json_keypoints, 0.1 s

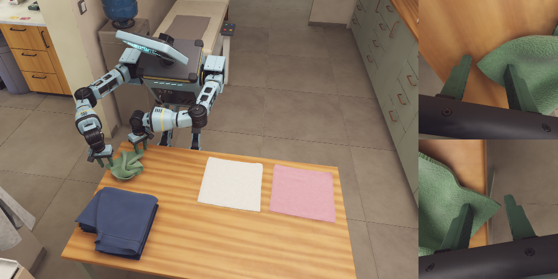R 622 -234 814, -2 9 -100, 22 -97 -9, 41. L 486 -94 815, 9 -4 -100, 81 -57 10, 43. Base. Camera 1586 494 2033, -71 -13 -69, -18 98 0
{"right": {"points": [624.3, -245.3, 933.6, 615.4, -204.7, 816.9, 628.6, -263.8, 811.2]}, "left": {"points": [475.8, -88.8, 934.9, 512.1, -111.6, 818.4, 460.8, -75.6, 812.4]}, "base": [0.0, 0.0, 0.000]}

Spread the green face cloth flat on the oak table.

{"right": {"points": [623.9, -244.2, 932.6, 615.2, -205.8, 815.7, 627.6, -261.0, 810.5]}, "left": {"points": [478.0, -89.8, 933.0, 510.8, -111.0, 815.9, 463.6, -77.8, 811.0]}, "base": [0.0, 0.1, 0.000]}
